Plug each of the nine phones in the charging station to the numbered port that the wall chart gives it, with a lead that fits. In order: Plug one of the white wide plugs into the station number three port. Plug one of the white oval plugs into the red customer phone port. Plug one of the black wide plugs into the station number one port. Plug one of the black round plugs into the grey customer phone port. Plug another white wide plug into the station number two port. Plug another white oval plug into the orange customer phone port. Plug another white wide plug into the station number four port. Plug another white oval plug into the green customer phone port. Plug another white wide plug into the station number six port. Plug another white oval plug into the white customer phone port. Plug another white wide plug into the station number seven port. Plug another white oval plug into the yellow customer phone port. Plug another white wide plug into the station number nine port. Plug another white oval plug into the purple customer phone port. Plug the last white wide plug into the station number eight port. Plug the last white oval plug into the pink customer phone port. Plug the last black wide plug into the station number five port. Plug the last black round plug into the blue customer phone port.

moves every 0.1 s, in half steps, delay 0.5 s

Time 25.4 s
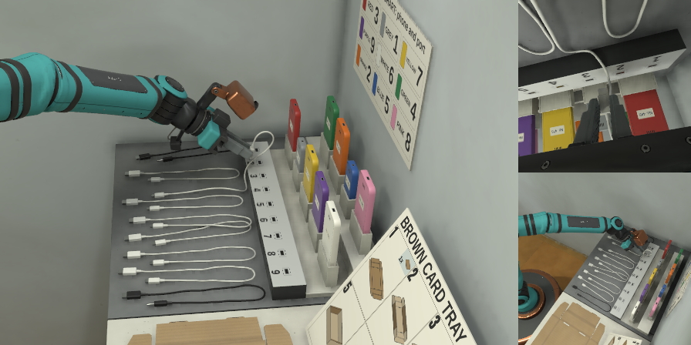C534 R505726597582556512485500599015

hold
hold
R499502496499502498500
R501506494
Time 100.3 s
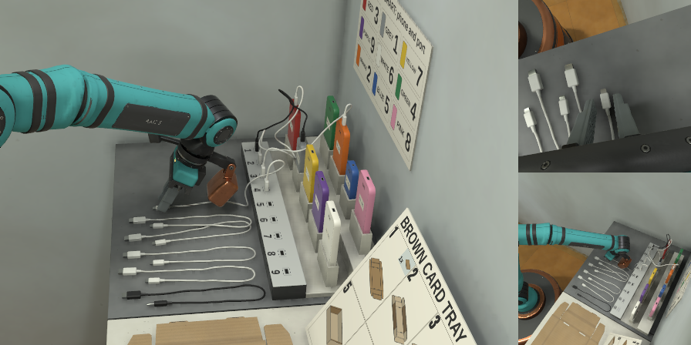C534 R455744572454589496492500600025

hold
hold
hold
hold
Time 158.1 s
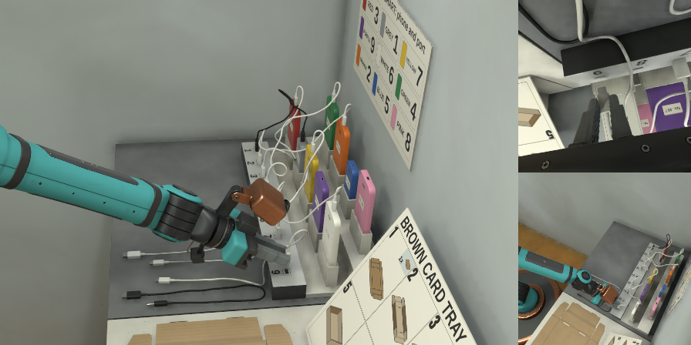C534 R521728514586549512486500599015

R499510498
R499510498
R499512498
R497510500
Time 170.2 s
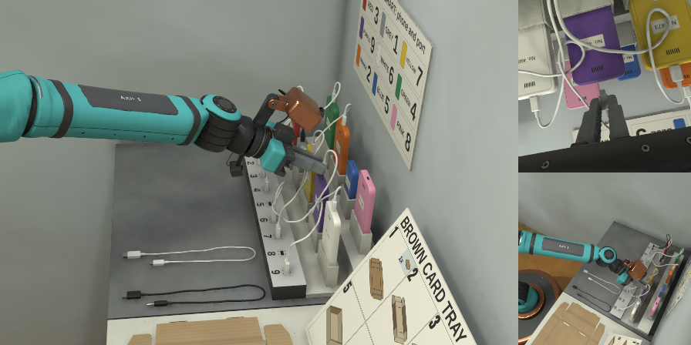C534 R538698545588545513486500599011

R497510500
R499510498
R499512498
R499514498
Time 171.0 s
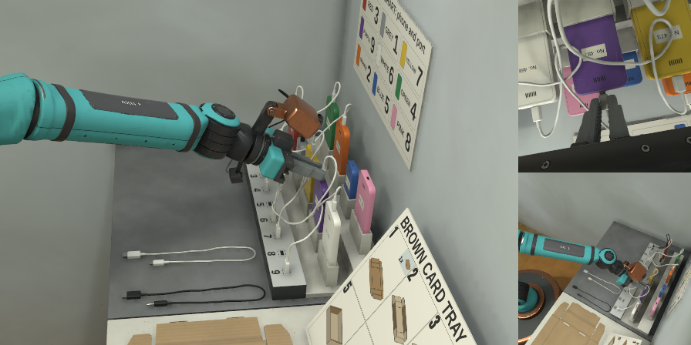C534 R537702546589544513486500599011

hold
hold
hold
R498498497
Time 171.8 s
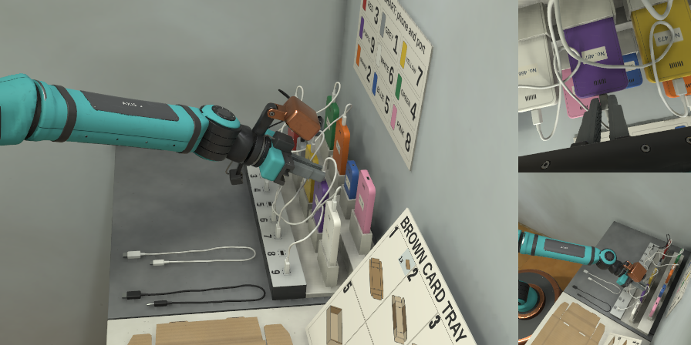C534 R537702546589544513486500599011

hold
R488490496500502500510
R469474495500502503500
R450466491499500508500
R439474489496500522500
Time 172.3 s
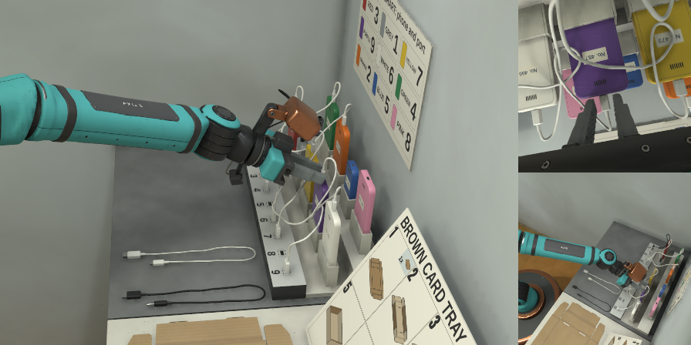C534 R538702546588545513486500599024

R439492489495500535500
R440504491495500542500
R440508491495500545500
R440508491494500543500
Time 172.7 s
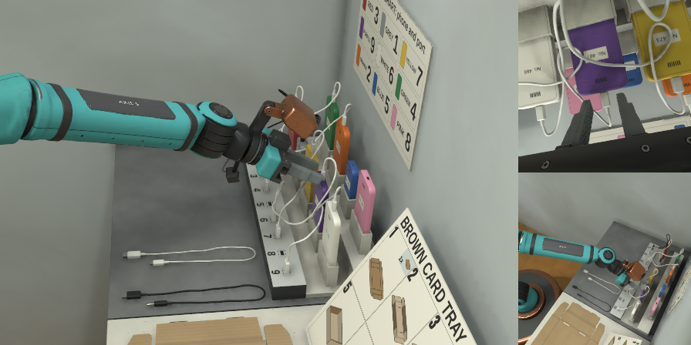C534 R533699545588546512486500599034

R438506492492500545500
R438508492492500545500
R437506490495500545500
R437508490495500545500
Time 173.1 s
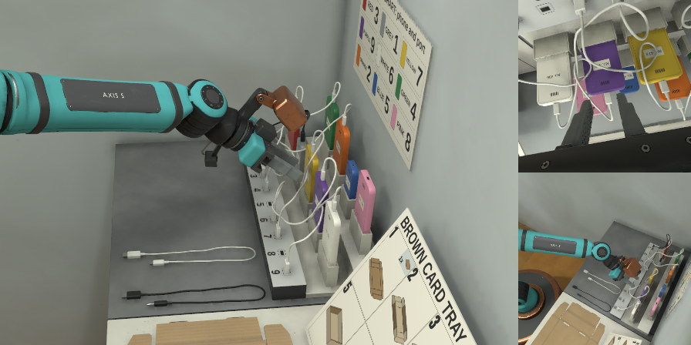C534 R523699543575565510486500599034

R433512488495500545500
R430520488492500545500
R426530488492500545500
R422538486492500545500
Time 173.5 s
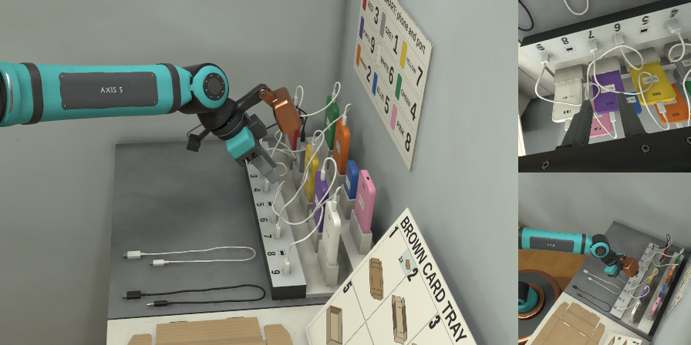C534 R512701542555583507486500599034

R416548485494500543500
R413554483494502543500
R411558484492502545500
R408562484492502545500
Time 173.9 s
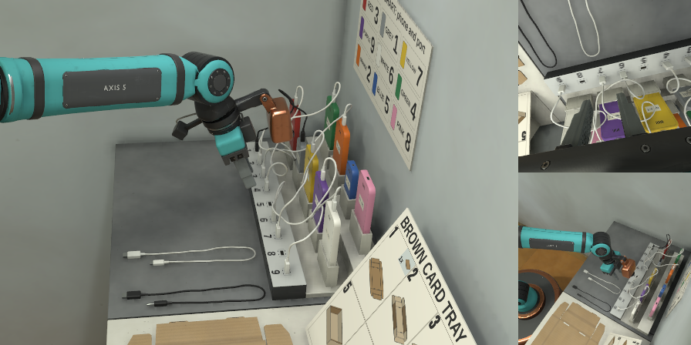C534 R500704540530595504486500599034

R408562484492500545500
R408562484492500545500
R411560484492500545500
R411560484492500545500
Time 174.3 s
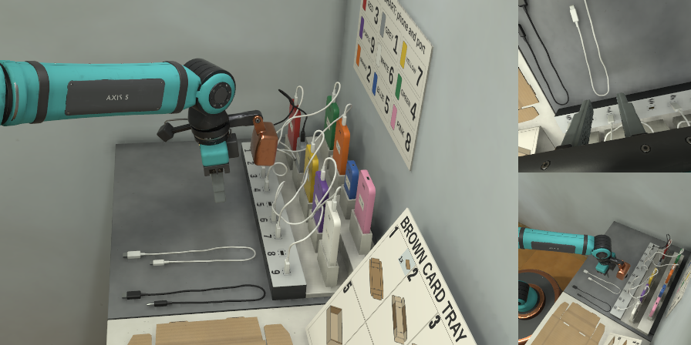C534 R484714538504600501486500599034

R416554485494500541500
R426546486494502536500
R442538487495502528500
R459528490495502521500
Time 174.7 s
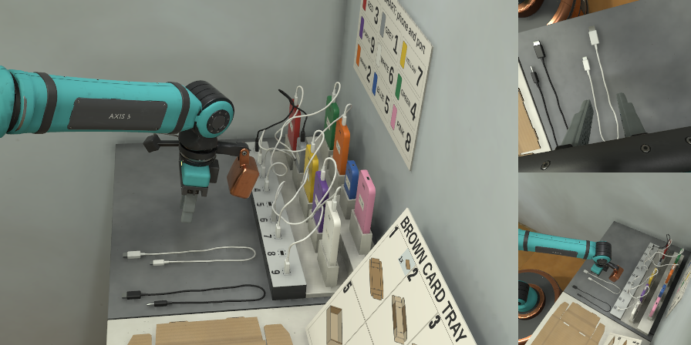C534 R468725536477597497486500599034

R473518492496500512500
hold
R494500499500500503500
R499498498
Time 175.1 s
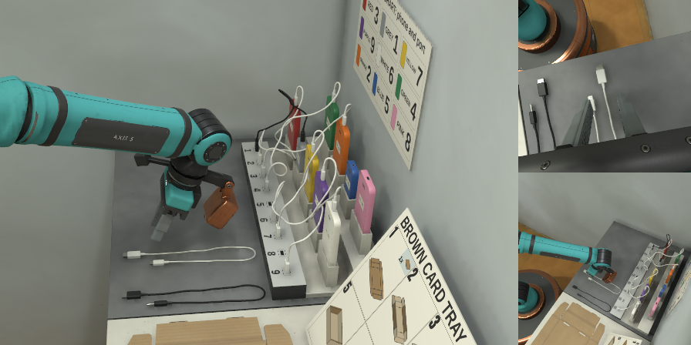C534 R455734534456589494486500599034

hold
hold
R488512496500500500495
R477526494
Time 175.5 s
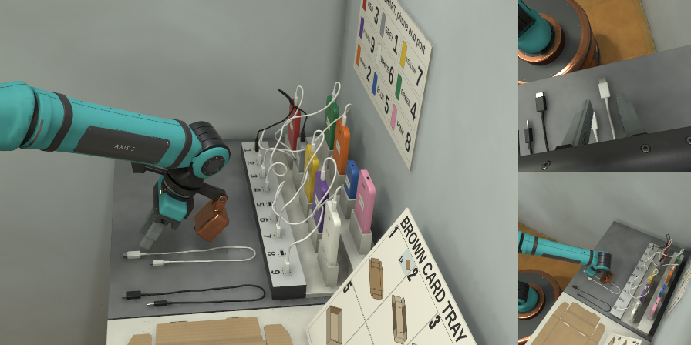C534 R451736533451587493486500599034

R471536493
R477532494
R483526497
R489520498
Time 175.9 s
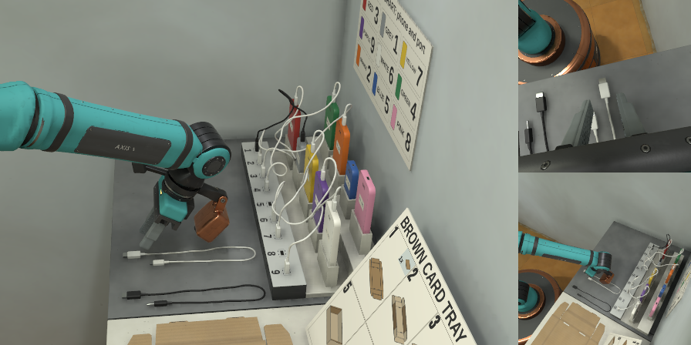C534 R451736533450586493486500599033

R494512499
hold
hold
R499498498500500500471
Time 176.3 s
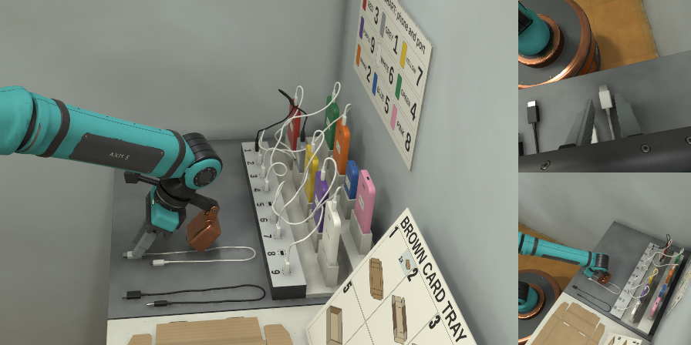C534 R447743532450586493486500599029

hold
hold
hold
hold
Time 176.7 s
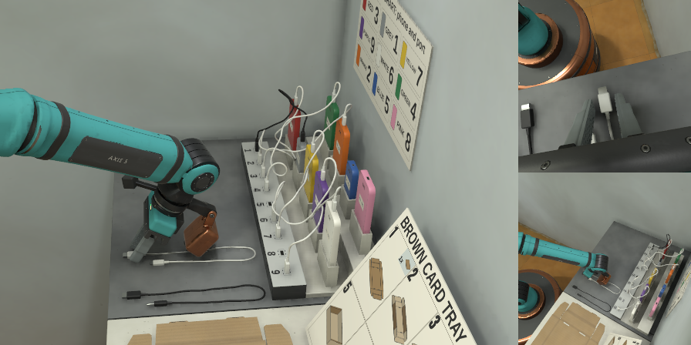C534 R446745532450586493486500599029

hold
R506478501502500489500
R514458502502500479500
R528444502506500467500
R539446504505500462500
R555460505507500458500
R563472507506500457500
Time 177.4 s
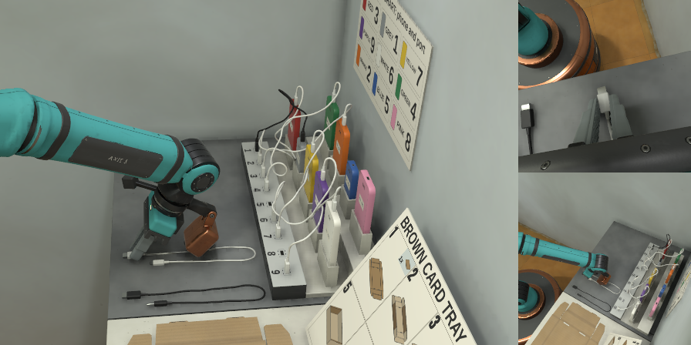C534 R446745532450586493486500599015

R569482505507500454500
R571484507507500454500
R571482507507500454500
R571480507506500457500
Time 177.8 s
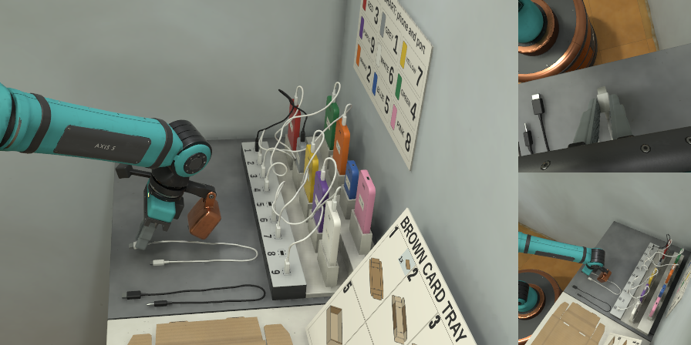C534 R452736533468595495486500599015

R572480506506500457500
R572480506508500455500
R571478507507500454500
R571478507507500454500
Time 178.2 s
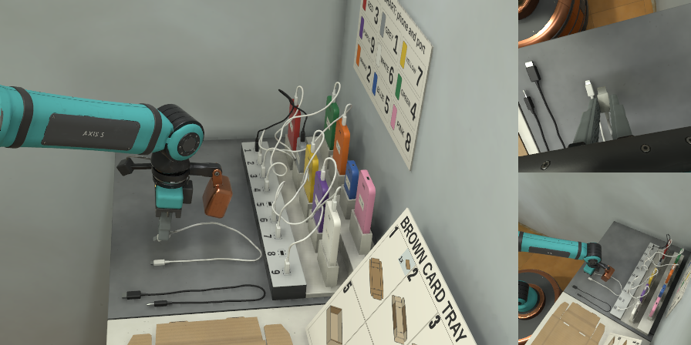C534 R464732534495600499486500599015

R569478508507500454500
R571478507507500454500
R568476506507500454500
R569476505505500455500
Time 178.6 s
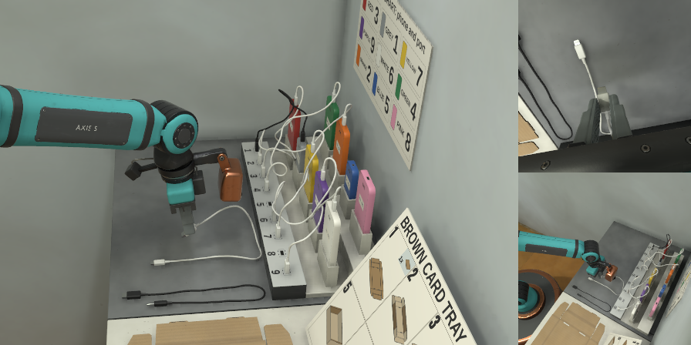C534 R477729535521598503486500599015

R571482497506500457500
R574492487506500457500
R575504474506500457500
R575514467506500459500
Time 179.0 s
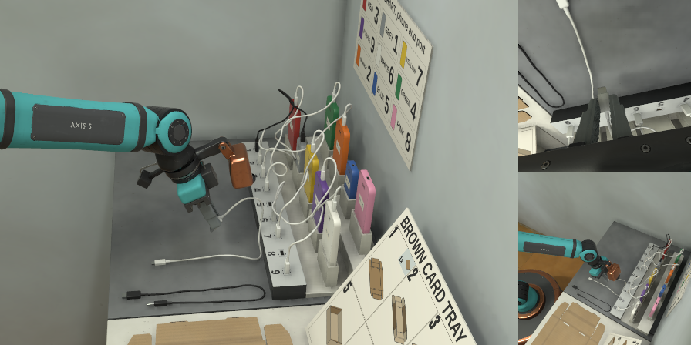C534 R490725537547588506486500599015

R570520461506500464500
R563522461504500468500
R549518468503500473500
R534514476503500481500
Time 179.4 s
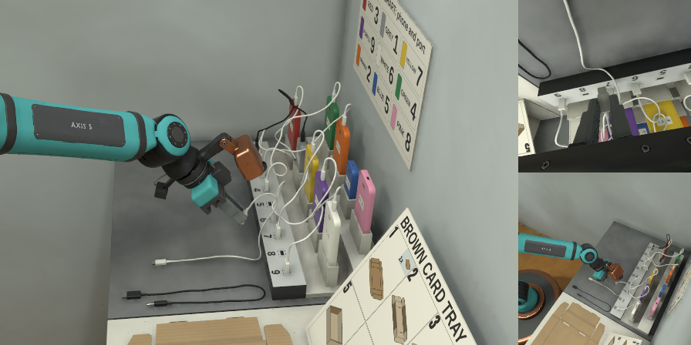C534 R503722536569572509486500599015

R520506486502500489500
hold
R500500497
hold
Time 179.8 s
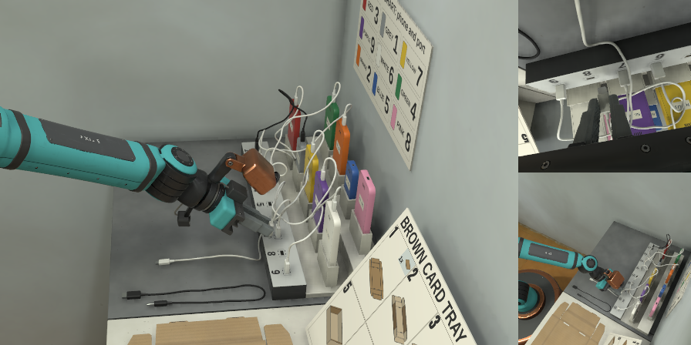C534 R516726530582555511486500599015

hold
hold
hold
R499500498
